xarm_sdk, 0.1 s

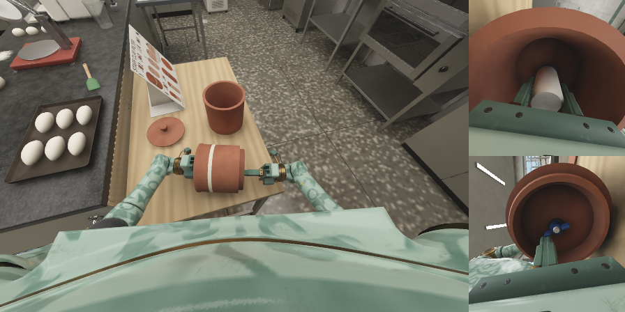R 326 -52 109, 3 100 7, 22 6 -97, 0. L 360 51 92, -14 -99 0, 0 0 100, 49. Base. Camera 103 -4 650, 48 -3 -88, -7 -100 0
right.set_servo_cartesian([326.1, -51.8, 108.9, -85.9, -12.6, -2.7])
right.set_gripper_position(0)
left.set_servo_cartesian([360.2, 51.2, 91.8, 90.1, 0.2, -7.9])
left.set_gripper_position(380)
base.move(0.0, 0.0, 0.0)

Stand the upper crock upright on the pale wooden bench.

right.set_servo_cartesian([347.2, -55.1, 118.6, -82.8, -14.5, -9.2])
left.set_servo_cartesian([359.9, 50.3, 91.4, 90.5, 0.1, -7.8])
left.set_gripper_position(303)
base.move(0.1, 0.1, 0.0)
